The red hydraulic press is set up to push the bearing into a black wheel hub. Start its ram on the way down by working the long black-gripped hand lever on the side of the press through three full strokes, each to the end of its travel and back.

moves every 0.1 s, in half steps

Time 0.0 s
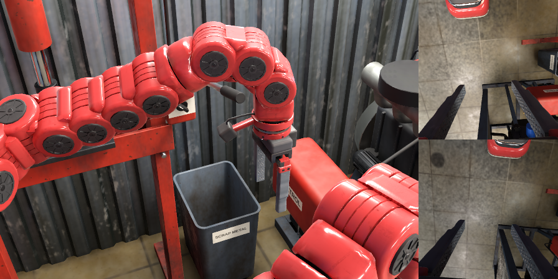C536 R551663350500600500465500594080e513601319 L522664429500600500465500594080e473602428

R498498499 L498498499
R499502497 L498504499
R498516499e503516503 L498516499e504516499
R496534499e503534503 L496534499e503534499
R496554499e501552503 L496554499e503552499
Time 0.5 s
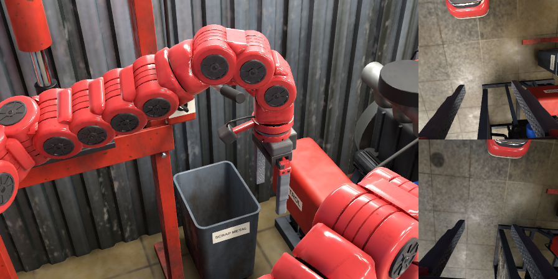C536 R551665350500600500465500594080e513603319 L522666429500600500465500594080e473604428

R498564499e501562503 L496564499e503562499
R498566499e503564503 L498566499e505564498
R496564499e503564503 L498564499e505564498
R496562499e503562503 L496562499e503562499
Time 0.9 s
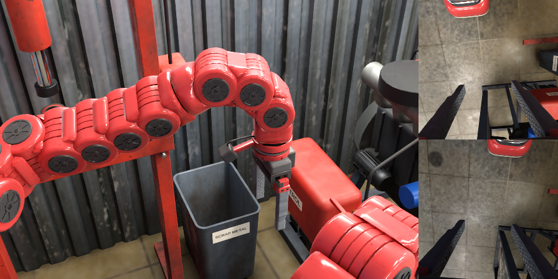C536 R551676350500600500465500594080e513613319 L522676429500600500465500594080e473613428

R497552497e503556503 L496552499e504558499
R498536499e503542503 L496536499e504544499
R498518499
hold
